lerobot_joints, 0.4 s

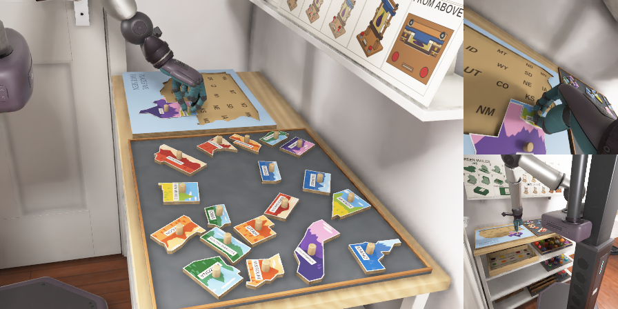R joints -62 63 -39 110 43 -4 26, 519 153 32, 6 -1 -100, 92 -40 6, 6, tips 15 36 124, 24 56 125, 7 58 125, -10 43 56, -22 42 51. Torso joints 720. Base. Camera 165 -879 511, 37 79 -49, 92 -39 6
{"j1.pos": -61.5, "j2.pos": 62.9, "j3.pos": -39.1, "j4.pos": 109.8, "j5.pos": 43.2, "j6.pos": -4.3, "j7.pos": 26.5, "grip.pos": 6, "thumb_x.pos": 15.2, "thumb_y.pos": 35.7, "thumb_z.pos": 124.1, "index_x.pos": 24.0, "index_y.pos": 55.6, "index_z.pos": 125.4, "middle_x.pos": 6.7, "middle_y.pos": 58.3, "middle_z.pos": 125.4, "ring_x.pos": -10.1, "ring_y.pos": 43.2, "ring_z.pos": 55.7, "little_x.pos": -21.9, "little_y.pos": 41.7, "little_z.pos": 50.7, "t1.pos": 719.8, "forward.pos": 0.0, "left.pos": 0.0, "turn_left.pos": 0.0}

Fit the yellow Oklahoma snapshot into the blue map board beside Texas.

{"j1.pos": -62.0, "j2.pos": 60.9, "j3.pos": -40.3, "j4.pos": 110.9, "j5.pos": 42.6, "j6.pos": -3.4, "j7.pos": 25.8, "grip.pos": 21, "thumb_x.pos": 15.2, "thumb_y.pos": 30.0, "thumb_z.pos": 124.0, "index_x.pos": 23.8, "index_y.pos": 64.7, "index_z.pos": 125.2, "middle_x.pos": 6.8, "middle_y.pos": 64.9, "middle_z.pos": 125.3, "ring_x.pos": -10.0, "ring_y.pos": 41.9, "ring_z.pos": 61.1, "little_x.pos": -21.0, "little_y.pos": 39.5, "little_z.pos": 55.9, "t1.pos": 719.8, "forward.pos": -0.1, "left.pos": -0.1, "turn_left.pos": 0.0}
